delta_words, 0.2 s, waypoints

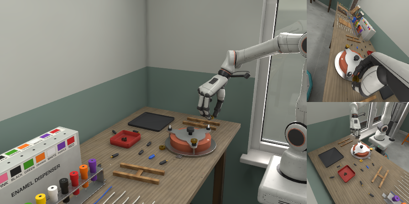R 278 529 1328, 0 100 1, -90 0 -44, 20, tips 22 46 176, 33 88 178, 8 86 177, -14 61 79, -31 59 72. Base. Camera 648, 0 33 95, 100 1 0

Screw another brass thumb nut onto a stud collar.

R left 15 up 1 near 8 tipnear 1 ccw 15 close 15t502518495i498490497m500493497r500500500l501500500 B500500500
